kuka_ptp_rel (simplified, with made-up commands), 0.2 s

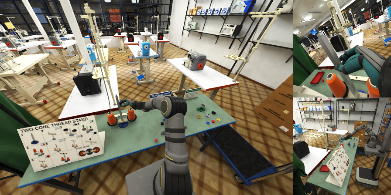R joints 26 43 25 100 104 45 -71, 600 128 241, 10 95 -30, 99 -9 5, 9, tips 15 27 104, 19 49 105, 3 49 105. Torso joints 574. Base. Camera 17 128 776, 72 -27 -64, -36 -93 0

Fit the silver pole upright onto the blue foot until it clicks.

PTP_REL {A1 -0.05, A2 0.34, A3 -0.04, A4 -0.07, A5 0.13, A6 0.05, A7 -0.35}
GRIP(0.0)
SET_thumb({thumb_x 1.2, thumb_y 0.1, thumb_z -0.5})
